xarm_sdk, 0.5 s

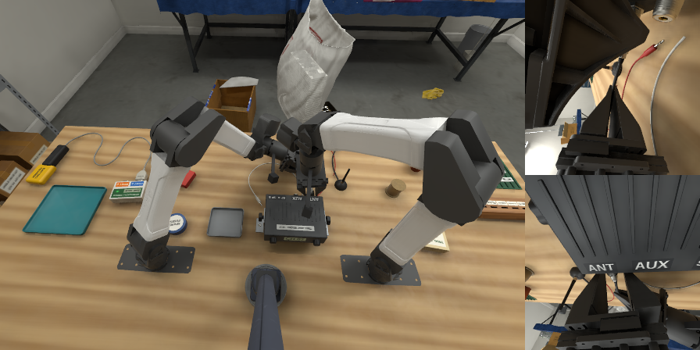R 252 -123 53, 17 -15 -97, 0 99 -15, 28. L 330 -123 54, -16 -94 -29, -3 29 -96, 4. Camera -88 4 634, 57 3 -82, 5 -100 0
right.set_servo_cartesian([252.3, -122.6, 53.3, -171.0, 9.8, -178.3])
right.set_gripper_position(317)
left.set_servo_cartesian([330.4, -123.2, 54.3, -106.7, -4.4, 171.5])
left.set_gripper_position(48)

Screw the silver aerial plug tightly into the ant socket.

right.set_servo_cartesian([252.4, -125.0, 55.5, -207.9, 5.7, -183.4])
left.set_servo_cartesian([330.6, -123.1, 54.4, -106.7, -4.4, 171.6])
left.set_gripper_position(20)
